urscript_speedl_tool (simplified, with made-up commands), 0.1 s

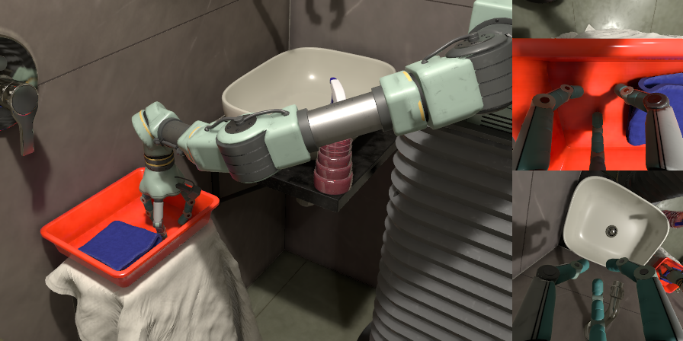R 157 316 1467, 0 100 0, -61 0 -79, 30, tips 0 -23 147, 20 12 147, -20 12 147. L -200 773 999, 0 100 -1, -10 -1 -100, 51, tips 0 37 148, 28 -16 147, -27 -16 147. Camera 1482, 0 54 84, 100 1 0

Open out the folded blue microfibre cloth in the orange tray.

right: speedl(in_tool([0.000, -0.001, 0.000, 0.00, 0.00, 0.00]), a=5)
right: rq_move(200)
right: set_thumb([0.000, 0.000, 0.000])
right: set_index([0.000, 0.000, 0.000])
right: set_middle([0.000, 0.000, 0.000])
left: speedl(in_tool([-0.036, 0.084, -0.151, 0.00, 0.00, 0.00]), a=5)
left: rq_move(163)
left: set_thumb([0.000, -0.025, -0.005])
left: set_index([-0.013, 0.007, -0.006])
left: set_middle([0.000, 0.000, 0.000])
